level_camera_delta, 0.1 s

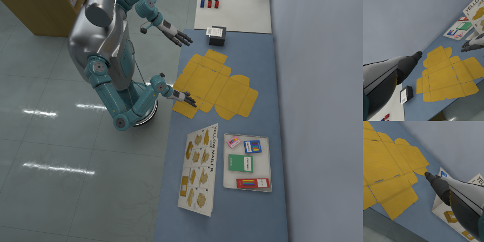R -52 993 495, -10 99 2, 98 10 -18, 29, tips 56 104 74, 27 143 97, 4 153 102. L -78 786 738, 0 100 0, -99 0 13, 28, tips 55 -104 75, 26 -141 100, 4 -153 102. Base. Camera 1920, -3 93 35, 100 3 0

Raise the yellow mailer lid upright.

R517500511500500500500t499499500i500500500m500500500 L500500500500500500501t500500500i501497496m500500500 B500500500
